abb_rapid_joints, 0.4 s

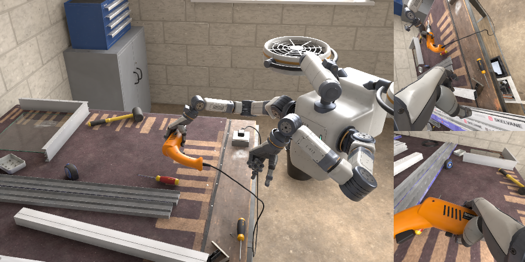R joints -23 60 44 92 63 -68 46, 390 -529 124, 30 37 -88, 59 -80 -13, 52, tips 6 15 124, 21 83 126, 5 81 125, -12 81 122, -27 86 108. L joints 96 35 -62 105 95 -94 -45, 430 68 315, 50 23 -83, 22 90 38, 55, tips 15 1 124, 15 -94 125, 6 -44 74, -10 -40 66, -22 -39 60. Torso joints 563. Camera 1176 776 1122, -49 -70 -52, -81 58 -2
T_ROB_R: MoveAbsJ [-23.3,60.0,43.6,92.5,62.8,-67.7,45.9], vmax, fine, tool0;
T_ROB_R: g_MoveTo 51.6;
T_ROB_R: Set_thumb [5.5,15.5,123.6];
T_ROB_R: Set_index [21.2,82.7,125.6];
T_ROB_R: Set_middle [4.6,81.5,125.1];
T_ROB_R: Set_ring [-11.8,80.6,122.0];
T_ROB_R: Set_little [-27.3,86.3,108.0];
T_ROB_L: MoveAbsJ [96.3,34.9,-61.8,104.7,95.0,-94.0,-44.9], vmax, fine, tool0;
T_ROB_L: g_MoveTo 54.7;
T_ROB_L: Set_thumb [15.1,0.8,124.5];
T_ROB_L: Set_index [15.0,-94.2,125.4];
T_ROB_L: Set_middle [6.1,-43.6,74.0];
T_ROB_L: Set_ring [-9.7,-40.3,65.8];
T_ROB_L: Set_little [-21.5,-39.5,59.6];
Set_torso [562.5];

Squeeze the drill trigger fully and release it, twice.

T_ROB_R: MoveAbsJ [-24.9,59.6,49.1,83.2,53.8,-68.9,50.7], vmax, fine, tool0;
T_ROB_R: g_MoveTo 36.7;
T_ROB_R: Set_thumb [10.6,54.4,112.8];
T_ROB_R: Set_index [21.3,64.9,123.5];
T_ROB_R: Set_middle [4.8,75.3,124.1];
T_ROB_R: Set_ring [-11.6,78.7,121.8];
T_ROB_R: Set_little [-28.3,84.3,109.0];
T_ROB_L: MoveAbsJ [96.3,35.1,-61.7,104.9,95.0,-94.0,-44.9], vmax, fine, tool0;
T_ROB_L: g_MoveTo 54.5;
T_ROB_L: Set_thumb [15.1,1.0,124.7];
T_ROB_L: Set_index [15.2,-94.3,125.5];
T_ROB_L: Set_middle [6.1,-43.6,74.1];
T_ROB_L: Set_ring [-9.7,-40.4,65.5];
T_ROB_L: Set_little [-21.0,-39.5,58.8];
